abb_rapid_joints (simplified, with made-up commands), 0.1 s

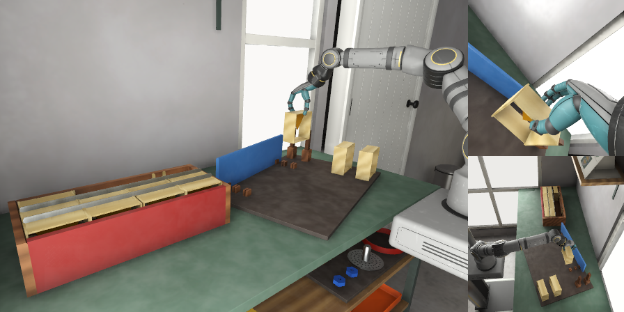R joints 40 48 64 65 -48 52 9, 648 -29 251, 1 0 -100, 99 13 0, 38, tips 13 12 104, 20 63 105, 5 63 105. Torso joints 585. Base. Camera -87 870 428, 74 -60 -30, -63 -78 2
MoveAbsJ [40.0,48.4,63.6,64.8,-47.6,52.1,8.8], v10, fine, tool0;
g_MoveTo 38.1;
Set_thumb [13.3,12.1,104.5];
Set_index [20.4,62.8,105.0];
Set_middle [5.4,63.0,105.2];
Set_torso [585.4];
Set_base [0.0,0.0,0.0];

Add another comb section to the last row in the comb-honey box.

MoveAbsJ [28.1,46.6,58.9,63.7,-52.7,53.2,23.7], v500, fine, tool0;
g_MoveTo 23.6;
Set_thumb [13.9,19.7,103.6];
Set_index [20.0,59.1,104.4];
Set_middle [5.3,59.3,104.4];
Set_base [0.0,-0.1,0.0];
